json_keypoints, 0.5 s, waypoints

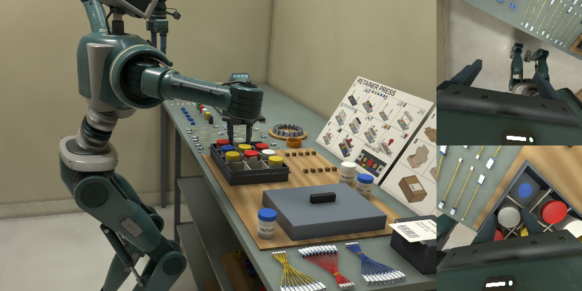R 397 -170 74, 10 9 -99, 66 -75 0, 54. L 240 258 325, 0 0 -100, 0 -100 0, 110. Base. Camera -271 -1431 566, 40 85 -34, 91 -41 4
{"right": {"points": [385.1, -181.3, 193.2, 373.1, -142.6, 74.5, 421.4, -198.1, 74.3]}, "left": {"points": [239.6, 258.5, 444.5, 239.7, 193.4, 324.5, 239.7, 323.4, 324.5]}, "base": [0.0, 0.0, 0.000]}

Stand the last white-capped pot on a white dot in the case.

{"right": {"points": [385.7, -181.9, 209.3, 371.7, -140.3, 90.5, 424.1, -201.7, 90.3]}, "left": {"points": [239.7, 258.4, 444.5, 239.7, 193.4, 324.5, 239.7, 323.4, 324.5]}, "base": [0.0, -0.1, 0.000]}
